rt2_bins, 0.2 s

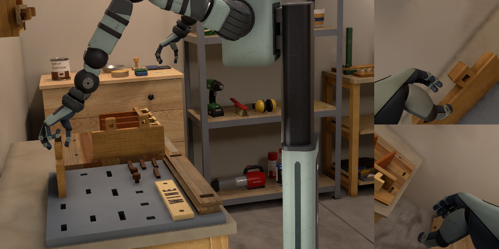R 468 -350 274, 1 0 -100, 98 18 1, 50, tips 13 8 105, 18 71 106, 3 71 105, -10 72 102. L 528 474 141, 0 0 -100, -87 -50 0, 36, tips 12 -15 104, 20 -63 105, 5 -63 105, -8 -34 55. Base. Camera -289 1819 540, 29 -93 -23, -96 -29 -5

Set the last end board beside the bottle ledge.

0 128 128 128 128 128 128 96 128 128 128 128 128 128 128 128 128 128 128 128 128 128 125 128 129 129 143 128 128 128 128 128 128 128 128 128 128 128 128 128 128 128
